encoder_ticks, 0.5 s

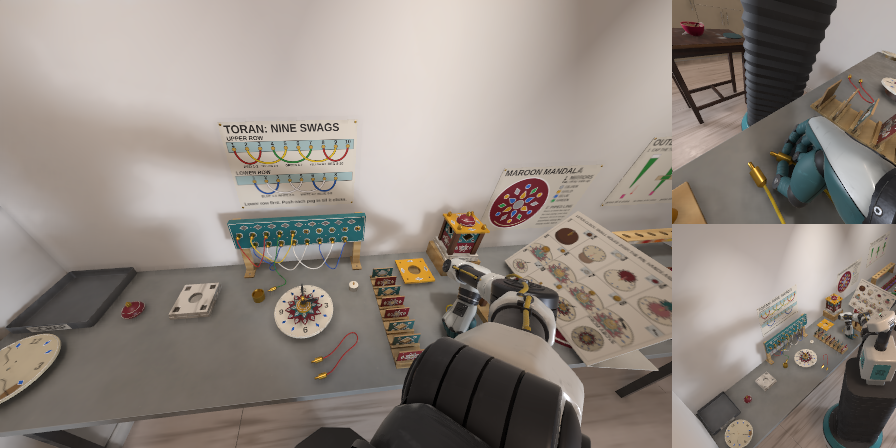R joints -21 65 46 107 -97 -121, 18 -605 -3, -40 10 -91, 23 97 0, 2, tips 18 34 105, 19 57 107, 6 44 71, -10 40 63, -21 40 56. Torso joints 417. Base. Head -45 35. Camera 54 -70 717, 58 -58 -58, -71 -71 0
1804,2792,2573,3260,942,676,2,18,34,105,19,57,107,6,44,71,-10,40,63,-21,40,56,417,0,0,2048,1537,2446

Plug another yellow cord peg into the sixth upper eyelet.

1717,2875,2648,3378,965,730,0,18,36,104,19,53,106,6,44,66,-10,40,58,-21,41,54,417,0,0,2048,1537,2446
